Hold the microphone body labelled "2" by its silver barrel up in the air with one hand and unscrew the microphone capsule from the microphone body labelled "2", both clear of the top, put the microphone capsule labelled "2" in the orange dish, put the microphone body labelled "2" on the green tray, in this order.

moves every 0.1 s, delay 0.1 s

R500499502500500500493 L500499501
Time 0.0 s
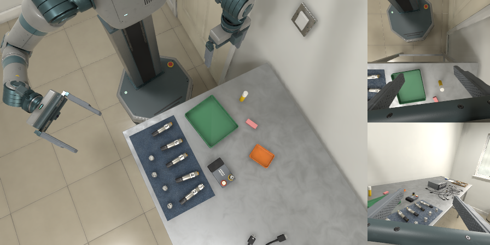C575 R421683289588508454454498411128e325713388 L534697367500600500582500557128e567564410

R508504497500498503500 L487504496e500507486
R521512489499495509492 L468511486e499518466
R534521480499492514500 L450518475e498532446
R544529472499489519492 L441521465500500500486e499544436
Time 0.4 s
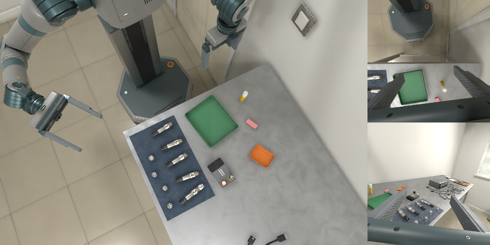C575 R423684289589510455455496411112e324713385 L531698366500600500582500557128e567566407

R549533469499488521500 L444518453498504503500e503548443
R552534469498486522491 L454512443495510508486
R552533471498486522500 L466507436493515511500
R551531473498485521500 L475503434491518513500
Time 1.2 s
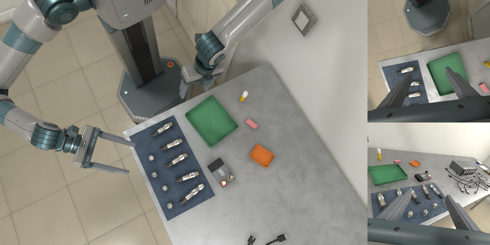C575 R452703271587545480487482403087e324691329 L507705333485599494591516537086e571592383

R531522479499489514500e554522456 L489500455490514509500
R535523478499487514491e571540460 L489500453489515509486
R542526476500485515500e583539457 L490500448488516510500
R547528473500483517492e589527453 L490500444487518511487
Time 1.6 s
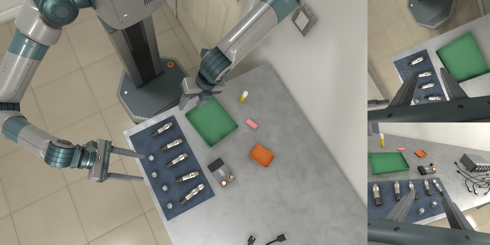C575 R462712262580559491503480402070e336693314 L502705317473595487594529518059e575602380

R550530472500481517500 L491500442485519511500
R550530471500480518491 L492499442484519511494
R550530471501480517500 L493499444483518511500e504555488
R549529470501480517492 L495498446482518510500e501555488
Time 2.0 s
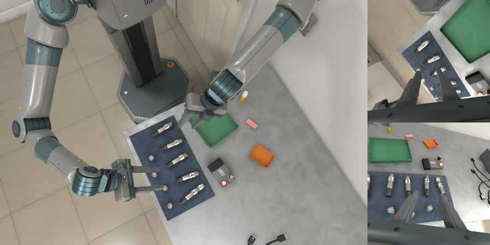C575 R477722253569572506526484405053e363699299 L499706299459589481591541495040e577617376

R548528471501480516500 L497498448481517510500e499555489
R546527472501481515500 L499498451481516509500e497555490
R543525474502482514494 L500498455481515509500e495551490
R538523476502484512500 L501498459482514508500
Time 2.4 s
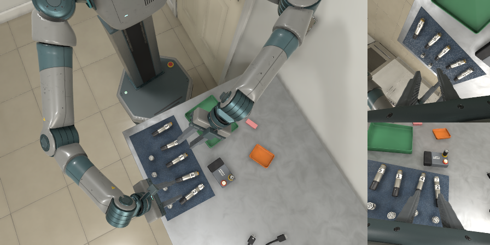C575 R492731243553582522548492412039e392694287 L498705282446580474583547471040e577633372

R530518481501487510500 L501498467485511506500
R519511489500491507500 L501498479490507504500
hold
L499498498497501501500
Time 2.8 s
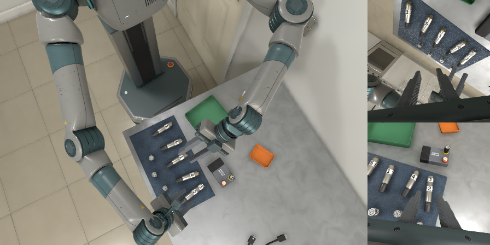C575 R501736237541586531560500420039e417684282 L499705272438572470576547455040e575645370

hold
R500499501
hold
L501499501
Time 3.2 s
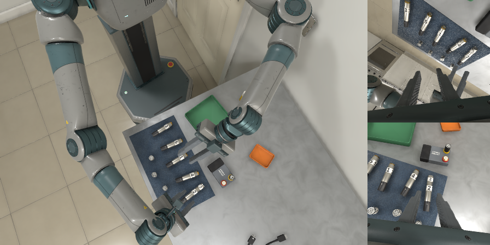C575 R501737237540587530561500421039e419683282 L498705272437572469575546453040e575646370

hold
hold
hold
R499498503 L500498503
R499497504 L500497504
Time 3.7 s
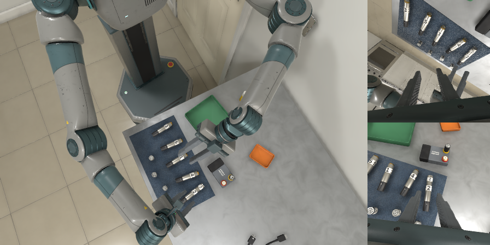C575 R502737237540587530561500420039e420683282 L499705272437572469575546453040e575646370

hold
hold
hold
hold
R502511503 L501498492495503502500
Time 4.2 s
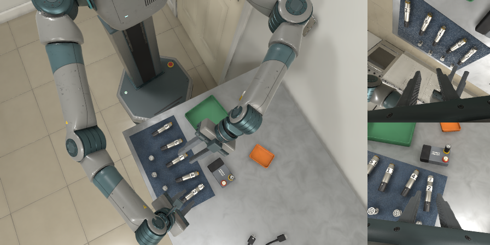C575 R501736237540587530560500420039e419683282 L499705272437572469575546453040e575646370

R505524505500500500497 L503498482491507503500
R506533506 L505498473486510505500
R507533505 L508497469483511506500
R505528505 L509497469482510506500
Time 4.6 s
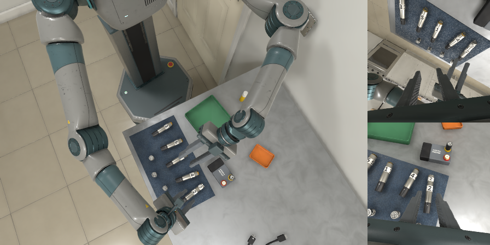C575 R502742238540587530561500420036e420685283 L499704268434568468572545446040e574650369

R504522505 L509497474483509506500
R502514504 L506497482487506504500
L504498491
hold
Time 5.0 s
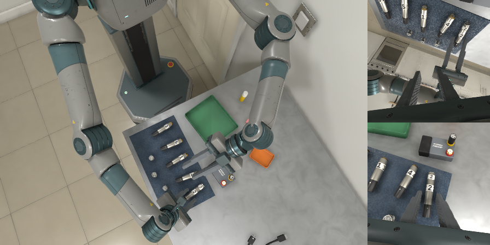C575 R504749239540586531561500420036e422687285 L501704259427559465563539433040e569661367

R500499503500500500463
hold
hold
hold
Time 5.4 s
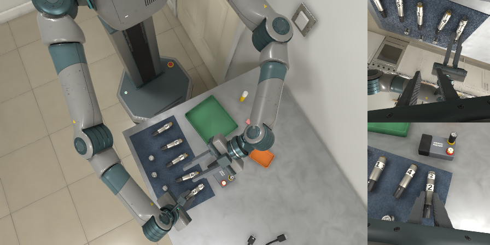C575 R504751239540587530561500420019e423688285 L502704258426556464562537430040e568662366

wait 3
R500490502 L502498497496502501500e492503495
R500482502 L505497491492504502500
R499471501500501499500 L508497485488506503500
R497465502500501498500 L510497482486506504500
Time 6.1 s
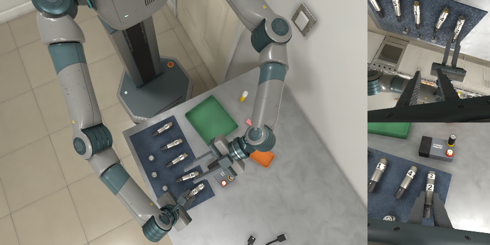C575 R504748239540587530561500420019e422687285 L503703256424554463560534427040e567662366

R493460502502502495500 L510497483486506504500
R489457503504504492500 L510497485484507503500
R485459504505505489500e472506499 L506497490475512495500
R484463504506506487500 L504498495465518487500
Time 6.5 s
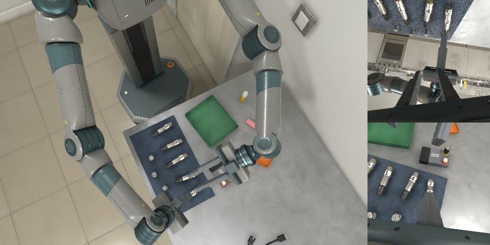C575 R502737239545584531558498419000e417685283 L506703250419545461553525419040e561667362

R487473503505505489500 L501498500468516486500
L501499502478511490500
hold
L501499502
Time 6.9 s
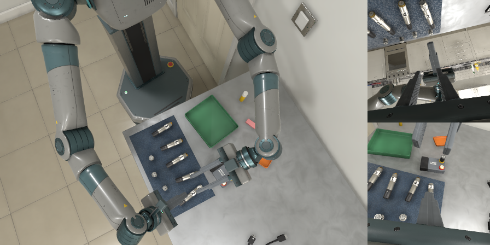C575 R498729239555577532554496416000e407688284 L506703249419543461540492409040e558669361

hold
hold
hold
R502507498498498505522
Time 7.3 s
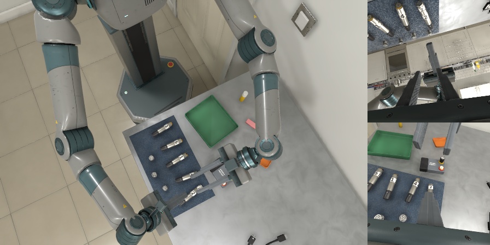C575 R498729239556577532554496416000e407689284 L507703249419543461539490408040e558669361

R505516494496495510540
R507522492494493513500 L500499502
R507522491494493514500
R504515494495495510500
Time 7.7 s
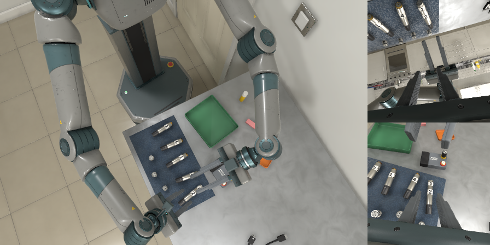C575 R500734237547582532558499418040e413686283 L507703249419543461539490409040e558669361

hold
R499502500498499503500
hold
hold
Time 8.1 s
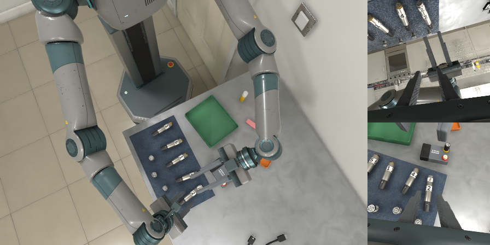C575 R500737236540586531561500420040e419682282 L506703249419543461539490409040e557669361

hold
hold
L500498502
hold
R501498502
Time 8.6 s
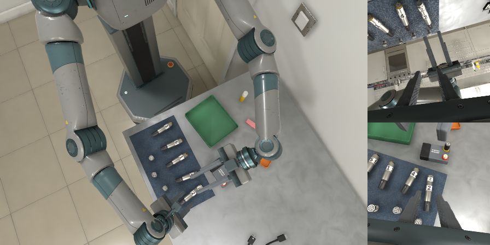C575 R500737236540587531560500420040e419682282 L507703249419543461539491409040e557669361

hold
hold
hold
R500499502
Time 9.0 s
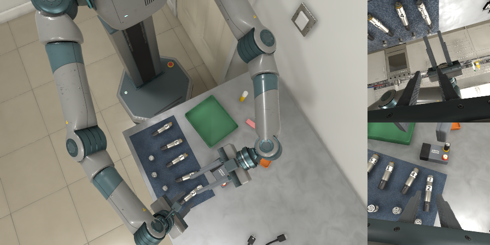C575 R501737236540587531560500420040e420682282 L506703249419543461539491409040e557669361

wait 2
R502511504499500500497
R504523506
R505532507
R505532507
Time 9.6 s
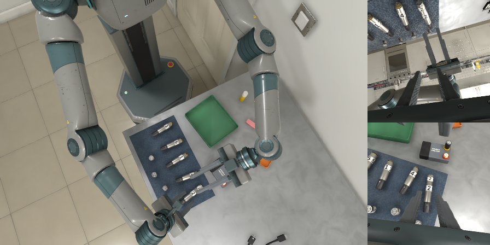C575 R501741236540587530561500420037e420683283 L506703249419543461539490409040e557669361

R504527505
R503521505
R502514504
hold
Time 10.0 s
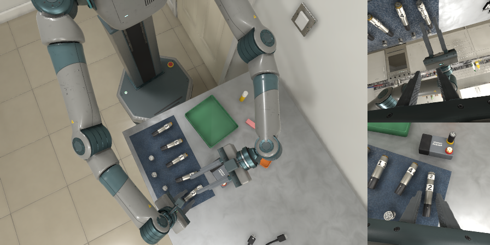C575 R502750237540587530561500420037e422686284 L506703248419543461539490409040e557669361

hold
R500499502500500500463
hold
hold
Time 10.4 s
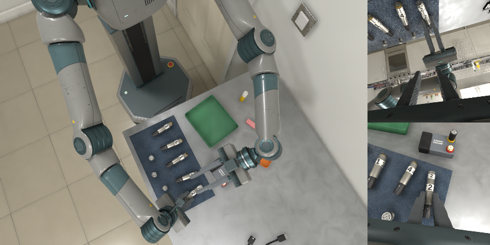C575 R503751238540587530561500420019e423687285 L506703249419543461539490409040e557669361

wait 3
R500487502 L500499503485508492500
R499475503 L500499503470516485500
R496459503501502497500 L500498503456523479500
R492450503503503494500 L500498503451525476500
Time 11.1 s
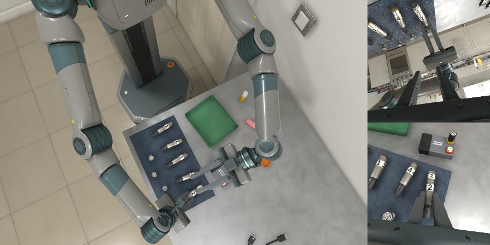C575 R503749237540587530561500420019e422686284 L506703249419543461533478408040e557670361

R487447504505505489500e470502496 L499499503449526475500e494503497
R482449505507507485500 L499499503449527475500
R479453506508508482500 L500498502449527475500
R477455505509509481500 L500498502451526476500
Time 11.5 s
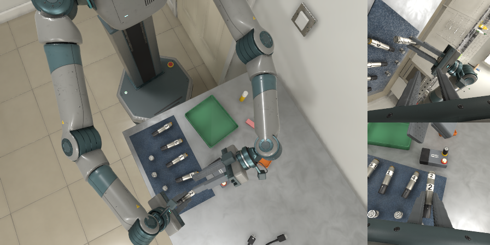C575 R500734238548582531557498418019e412686283 L506703249419543461498430428040e556672361

R478457505509509481500 L500499502463519482500
R479459505508509482500
R480462505507508483500
R483467504506507486500
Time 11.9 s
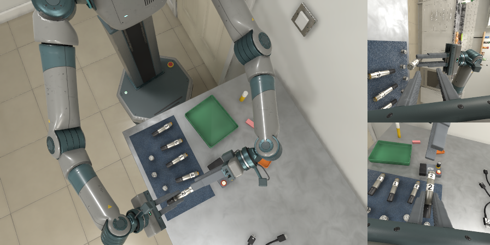C575 R493721239566568532548495412019e398691285 L506703249419543461469411467040e555673361

R488477503505504490500
R493486502503502494500
hold
hold
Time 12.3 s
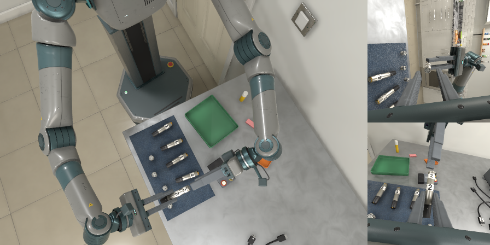C575 R488713240576557531542494409019e390694288 L506703249419543461467410470040e555673361

hold
L500498503
L499499502500500500496
R500499502 L491503498
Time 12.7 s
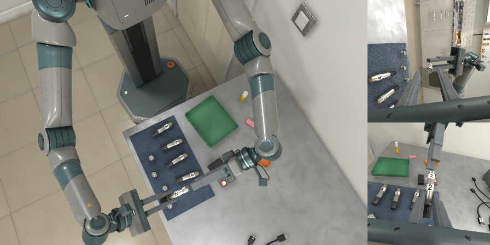C575 R488713240576557531541494409019e390694288 L506703249419543461467410470040e555673361

L483507494500500499497
R500499502 L477509491
L478509492
L485506495
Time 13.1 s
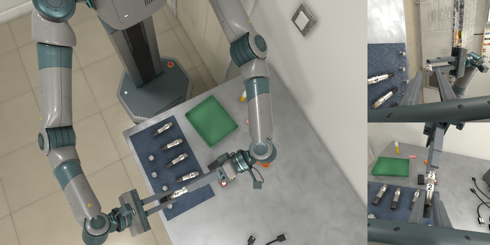C575 R488713240576557531541494409019e390694288 L502705246419543461467411470034e552673359

hold
hold
L499498502500500500466
hold
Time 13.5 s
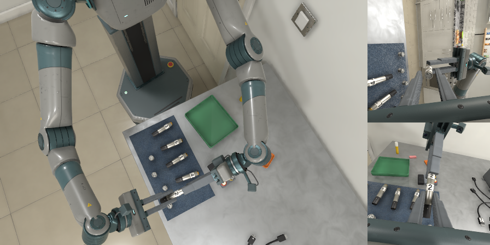C575 R488713240576557531541494409019e390694288 L499707245419544461467411470033e548673357

hold
hold
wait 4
L500498504
hold
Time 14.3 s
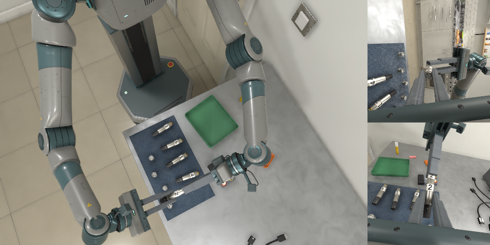C575 R488713240577556531541494409019e389694288 L499707245419544461466411470018e548673357

hold
hold
hold
L499498503518490509500e498494497
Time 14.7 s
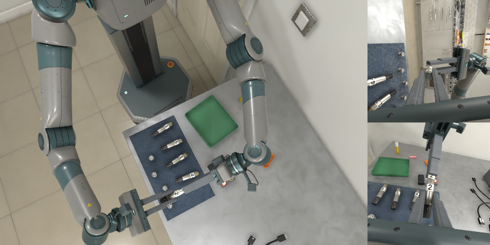C575 R488713240576556531542494409019e390694288 L499707245419544461466411470018e548673357

L499498503537480518500
L500498503553471526500
L500498503560467530500
L500498503562466531500e499492496
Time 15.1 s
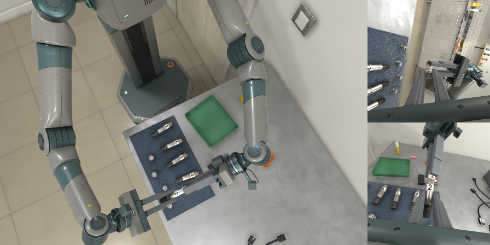C575 R488713240576556532542494409019e390694288 L499707245419544461485420442018e549672357

L500498503563466532500
L500498503564466532500
L500498503564466531500
L500498503564466531500e497490496
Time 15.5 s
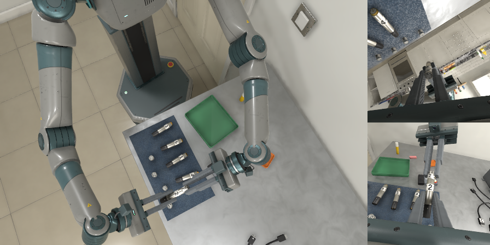C575 R488713240577556531542494409019e390694288 L499707245419543460532475408018e551671358

L500498503564466531500
L500498504564465531500
L501498504564466531500
L500498504564466531500e496491496
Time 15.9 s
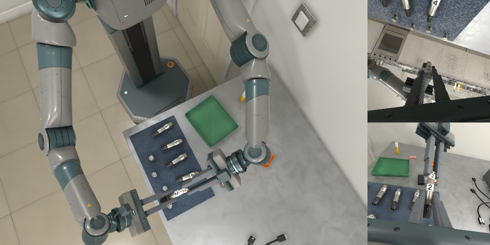C575 R488713240577556531541494409019e390694288 L499707245419544460558547434018e551669357

L501498503564466532500e495490496
L500498503564466532500
L500498503564466531500
L501498503564466531500
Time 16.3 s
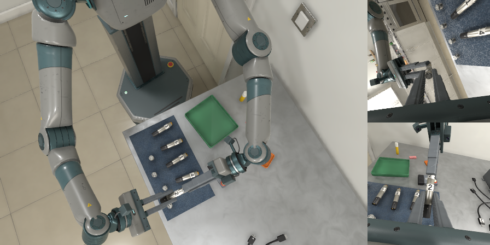C575 R488713240577556531541494409019e390694288 L499707245419544460550586493018e552667357

L500498504564466531500e495491496
L500498504564465531500e497490496
L501498504563465531500e498490495
L501498504563466531500e495490494
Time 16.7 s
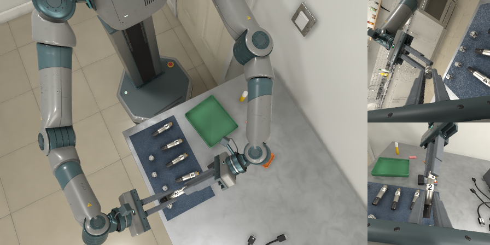C575 R488713240577556531541494409019e389694288 L499706245419544461511577563018e553664357

L501498504563466532500
L501498503564466532500
L501498503564466532500
L501497504564466531500e494491494
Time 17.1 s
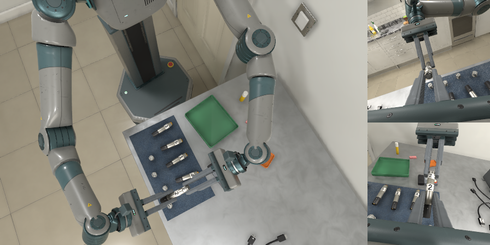C575 R488713240577556531542494409019e390694288 L499707245419544460460508591018e554661357

L500498504564466531500e494490496
L500498504564466531500e494490496
L501498504561467530500e494492495
L501498504545476522500e493495495
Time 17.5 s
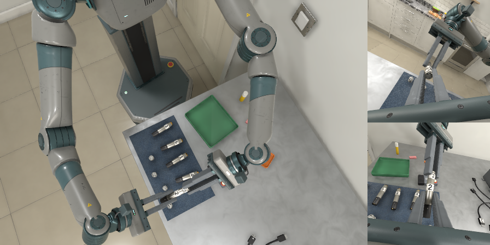C575 R488713240577556531541494409019e390694288 L499706245419544460441439553018e554658356

L501498504527486513500
L501498504512494506500
hold
hold
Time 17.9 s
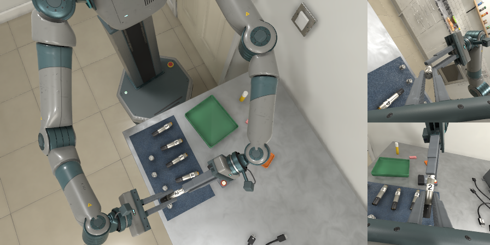C575 R488713240577556531542494409019e390694288 L499706245419544460448415512018e554657356

hold
L500498504500501500511
hold
L500498503
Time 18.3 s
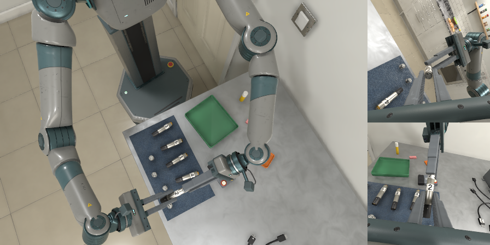C575 R488713240576556531541494409019e390694288 L499706245419544461449415510030e554657356

hold
L500498502496502498500
L499498503481510491500e495513499
L499498503463520482500e494522502
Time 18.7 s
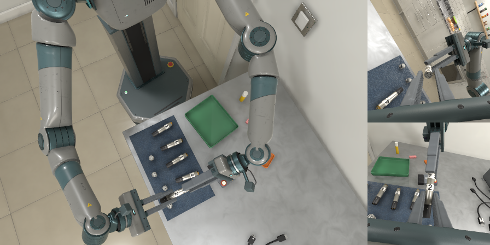C575 R488713240576557531541494409019e389694288 L499706245419544461449415511029e553657355

L499499503448528475500e492529503
L501500503440532471500
L502500502437533469500
L501499503437534469500
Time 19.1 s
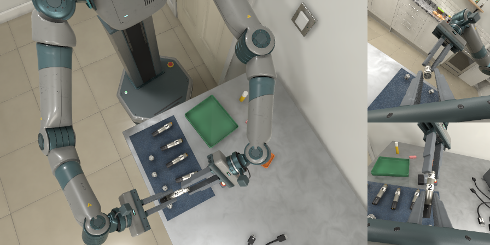C575 R488713240576557531541494409019e389694288 L499706245419544461442443557029e553663357

L500498502436534469500
L499498503436534469500
L499499502436535469500e490505498
L500499502436534468500
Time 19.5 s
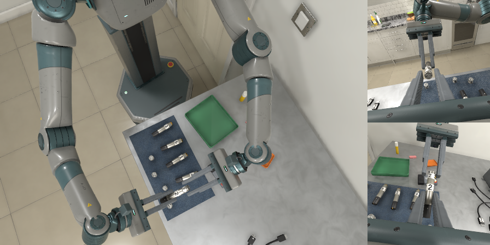C575 R488713240576557531541494409019e390694288 L499706245419544461462512592029e552667357

L500499502437534468500
L500498503437534468500
L499498503437535468500
L499498503436535468500e491503495
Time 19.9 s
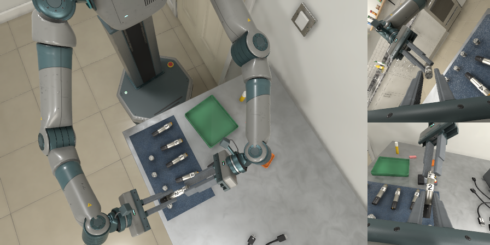C575 R488713240576557531541494409019e390694288 L499706245419544460508574567029e552669358

L499498502436535469500
L500499502436535469500
L500499502436535469500
L500499503436534468500
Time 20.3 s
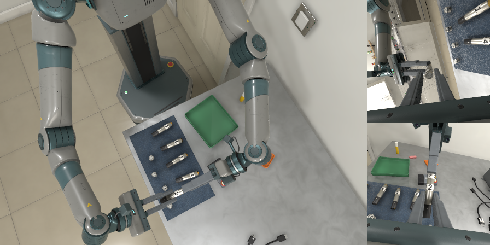C575 R488713240576557531541494409019e389694288 L499706245419544461548587498029e550671357

L500498503436534468500e494502497
L500498503436534468500
L500498502436534468500
L500499502436534469500
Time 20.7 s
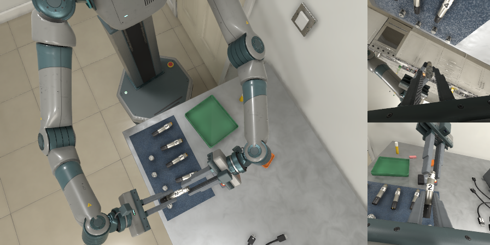C575 R488713240576557531541494409019e390694288 L499706245419544461558551437029e550673358

L499499502437534469500
L499499503437535469500e492499496
L499498503436535468500
L500498503436535468500
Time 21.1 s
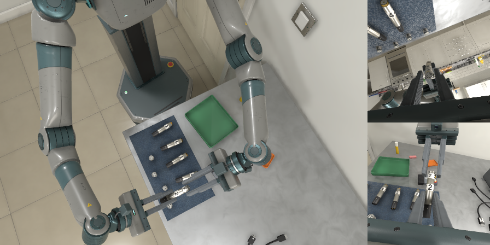C575 R488713240576557531541494409019e390694288 L499706245419544461529471409029e548674358

L500498502436534468500
L500498502439533470500
L499499503455524478500
L500499503473514487500
